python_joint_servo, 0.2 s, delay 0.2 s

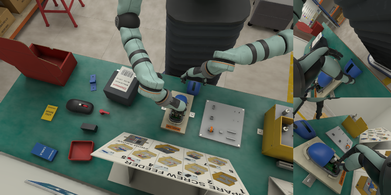R joints 22 16 -24 77 76 -80 -34, 430 -92 57, 0 0 -100, 24 97 0, 0, tips 13 31 105, 13 49 106, 5 37 62. L joints 34 22 -67 93 76 -70 -19, 283 -22 55, 3 11 -99, 22 97 11, 72, tips 13 3 105, 18 -82 105, 4 -81 105. Torso joints 402. Base. Camera 760 -132 821, -45 -10 -89, -10 99 -7
right.servo_j([0.380, 0.273, -0.418, 1.350, 1.329, -1.402, -0.601])
right.gripper.move(0.000)
right.move_thumb(0.013, 0.031, 0.105)
right.move_index(0.013, 0.049, 0.106)
right.move_middle(0.005, 0.037, 0.062)
left.servo_j([0.590, 0.382, -1.176, 1.624, 1.325, -1.220, -0.329])
left.gripper.move(0.072)
left.move_thumb(0.013, 0.003, 0.105)
left.move_index(0.018, -0.082, 0.105)
left.move_middle(0.004, -0.081, 0.105)
torso.move(0.402)
base.move(0.000, 0.000, 0.000)

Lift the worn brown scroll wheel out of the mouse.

right.move_thumb(0.014, 0.039, 0.103)
right.move_index(0.014, 0.041, 0.103)
right.move_middle(0.005, 0.037, 0.058)
left.servo_j([0.590, 0.381, -1.176, 1.621, 1.328, -1.220, -0.331])
left.move_index(0.018, -0.081, 0.105)
